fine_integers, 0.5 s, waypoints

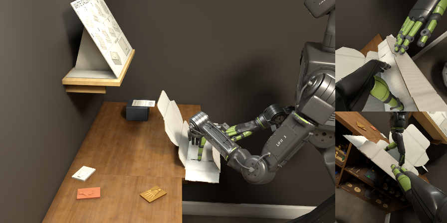R 292 -87 808, 21 5 -98, 94 25 21, 30, tips 56 104 74, 27 143 97, 4 155 100, -18 145 98, -40 123 85. L 446 6 814, 2 -3 -100, -23 97 -3, 96, tips 14 13 122, 21 -106 124, 5 -111 125, -13 -107 122, -28 -104 102. Base. Camera 205 1295 1593, 26 -87 -42, -95 -30 3
29229,-8691,80811,18273,23715,2517,2977,5561,10406,7417,2710,14311,9721,419,15455,10033,-1787,14493,9771,-3985,12307,8536,44620,579,81390,-3614,31078,-440,9600,1445,1349,12249,2127,-10565,12418,453,-11149,12456,-1254,-10686,12156,-2814,-10440,10220,0,0,0

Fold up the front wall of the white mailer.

30221,-8625,79847,18539,24161,1697,3137,5591,10402,7458,2671,14304,9751,385,15720,9741,-1777,14581,9710,-3990,12311,8494,44174,733,80223,-3519,31265,-126,9162,1745,758,12449,2131,-10562,12420,633,-10154,12649,-1257,-10691,12154,-2815,-10436,10223,13,-1,-1
